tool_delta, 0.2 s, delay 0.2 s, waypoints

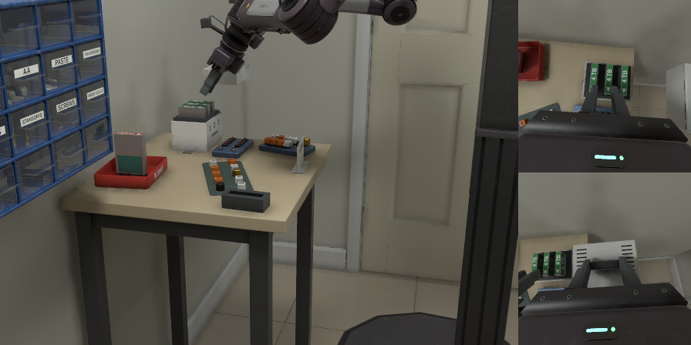R -90 282 1810, -60 79 16, 27 0 96, 49. L -135 329 1639, -52 84 14, 27 1 96, 23. Base. Camera 484, 0 32 95, 100 1 0

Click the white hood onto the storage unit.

R511403509500501499490 L482416465500499499540 B500500500
